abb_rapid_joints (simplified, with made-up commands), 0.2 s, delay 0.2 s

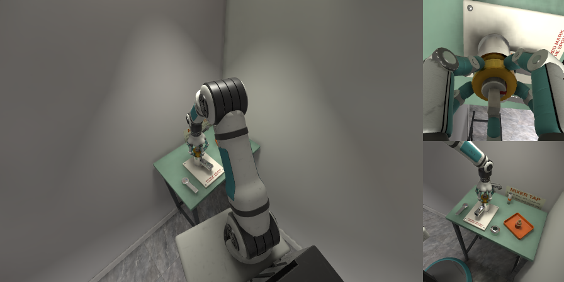R joints 4 34 104 0 42 -156, 587 -38 153, 0 0 -100, -88 48 0, 53, tips 0 -33 146, 32 -10 146, 21 29 146, -21 29 146, -33 -10 146. Torso joints 982. Base. Head -26 47. Camera 14 151 887, 61 -30 -74, -44 -90 0
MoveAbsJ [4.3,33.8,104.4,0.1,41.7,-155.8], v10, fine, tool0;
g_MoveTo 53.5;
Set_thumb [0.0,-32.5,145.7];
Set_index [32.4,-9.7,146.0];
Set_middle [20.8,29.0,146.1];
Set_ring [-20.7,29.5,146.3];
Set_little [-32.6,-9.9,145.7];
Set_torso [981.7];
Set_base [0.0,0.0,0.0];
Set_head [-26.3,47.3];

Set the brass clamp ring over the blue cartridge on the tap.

MoveAbsJ [4.3,34.0,104.2,0.1,41.7,-113.6], v10, fine, tool0;
g_MoveTo 38.4;
Set_thumb [0.0,-21.9,141.3];
Set_index [19.2,-5.2,141.0];
Set_middle [12.0,16.1,140.3];
Set_ring [-12.5,14.5,140.3];
Set_little [-20.4,-5.9,141.7];
Set_base [0.0,0.1,0.0];
